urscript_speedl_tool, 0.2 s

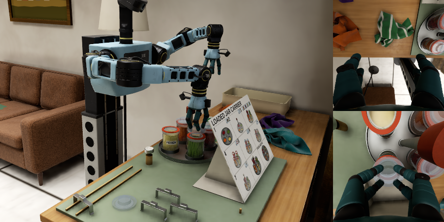R 141 449 1195, 0 100 0, 59 0 81, 20, tips 19 -18 130, 19 18 130, -19 18 130, -19 -18 130. L 246 302 1586, 0 100 0, -52 0 -86, 112, tips 19 66 131, 19 -66 131, -19 -66 131, -19 66 131. Base. Camera 611, 1 31 95, 100 -3 0

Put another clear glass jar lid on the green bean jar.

speedl(in_tool([0.000, 0.000, 0.000, 0.00, 0.00, 0.00]), a=5) # right
rq_move(243) # right
set_thumb([0.000, 0.000, 0.000]) # right
set_index([0.000, 0.000, 0.000]) # right
set_middle([0.000, 0.000, 0.000]) # right
set_ring([0.000, 0.000, 0.000]) # right
speedl(in_tool([0.000, 0.000, 0.000, 0.00, 0.00, 0.00]), a=5) # left
rq_move(0) # left
set_thumb([0.000, 0.000, 0.000]) # left
set_index([0.000, 0.000, 0.000]) # left
set_middle([0.000, 0.000, 0.000]) # left
set_ring([0.000, 0.000, 0.000]) # left
set_base([0.000, 0.000, 0.00])
